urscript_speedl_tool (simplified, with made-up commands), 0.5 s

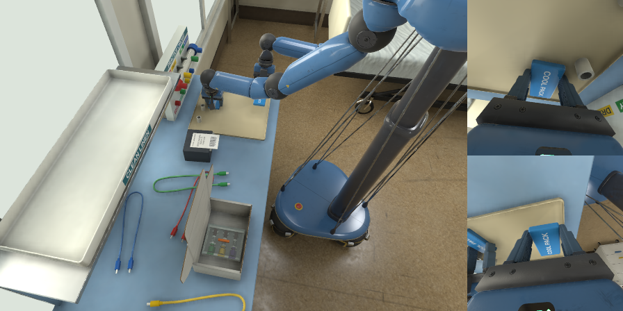R 142 949 1067, -6 94 -34, 98 0 -19, 55. L -88 1000 1036, 5 94 34, -99 0 15, 56. Base. Camera 1860, 0 81 58, 100 -1 0

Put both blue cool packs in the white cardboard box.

right: speedl(in_tool([0.000, 0.000, 0.000, 0.00, 0.00, 0.00]), a=5)
right: rq_move(121)
left: speedl(in_tool([-0.014, -0.013, 0.004, 0.00, 0.00, 0.00]), a=5)
left: rq_move(121)
set_base([0.000, 0.000, 0.000])
